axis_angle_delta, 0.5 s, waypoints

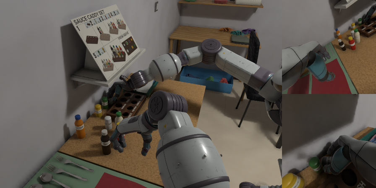R 1059 -171 33, 45 44 -78, 65 -76 -5, 49, tips 21 23 153, 30 93 154, 6 93 155. L 698 314 212, 0 0 -100, -100 -1 0, 61, tips 21 -17 153, 30 -99 155, 6 -99 155. Base. Camera 487 792 768, 30 -79 -53, -94 -35 0

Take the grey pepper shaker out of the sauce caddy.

right position: 0.0 0.1 -0.3; rotation: -0.67 0.74 0.01 1.5; gripper: 4.9; index: 0.0 0.0 0.0; middle: 0.0 0.0 -0.1
left position: 0.0 0.0 0.0; thumb: 0.0 0.0 0.0; index: 0.0 0.0 0.0; middle: 0.0 0.0 0.0
base: 0.0 0.0 0.0
